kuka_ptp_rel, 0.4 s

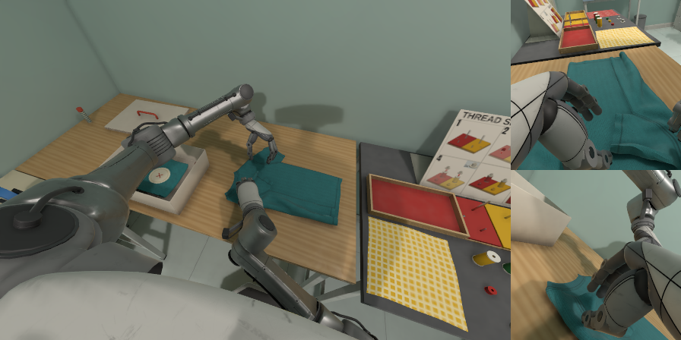R joints 7 -1 -65 101 -39 -55 49, 457 179 44, 42 23 -88, 77 42 48, 27, tips 15 29 134, 25 72 136, 6 72 136, -11 72 132. L joints 50 37 -40 74 102 -88 -36, 611 163 82, -48 -6 -88, -14 99 2, 53, tips 13 -16 134, 25 -85 135, 6 -86 135, -11 -86 131. Torso joints 743. Base. Head 18 52. Camera 126 25 655, 58 19 -79, 31 -95 0

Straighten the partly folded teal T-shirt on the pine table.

R: PTP_REL {A1 0.87, A2 -0.21, A3 -0.09, A4 2.60, A5 2.05, A6 -6.05, A7 -0.73}
R: GRIP(26.6)
L: PTP_REL {A1 -4.24, A2 4.28, A3 1.19, A4 10.72, A5 -4.12, A6 7.53, A7 7.25}
L: GRIP(52.7)
